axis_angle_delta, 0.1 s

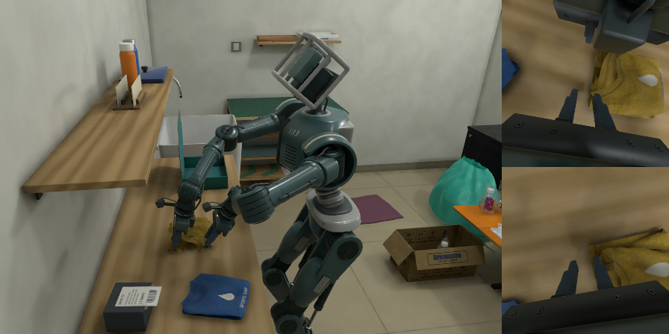R 548 108 58, 30 -8 -95, 0 -100 8, 28. L 431 113 55, 53 -8 -85, -1 -100 9, 28. Base. Camera 438 1266 866, -13 -90 -42, -99 14 0

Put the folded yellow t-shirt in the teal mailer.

right position: 0.0 0.5 0.6; rotation: 1.00 0.00 0.00 1.5
left position: 0.0 0.6 0.7; rotation: 1.00 0.00 0.00 2.0
base: 0.0 0.0 0.0
